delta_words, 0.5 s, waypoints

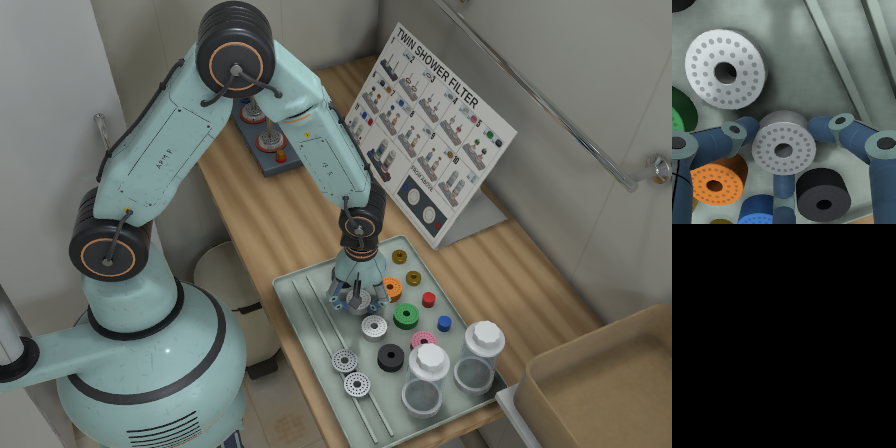R 51 1077 762, 0 100 0, -80 0 60, 42, tips 0 -30 146, 26 14 146, -25 14 146. Base. Camera 1950, 1 75 66, 100 -1 0

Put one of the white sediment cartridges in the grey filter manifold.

R left 50 up 122 away 124 cw 13 close 15t500512496i484491494m515491494 B500500500
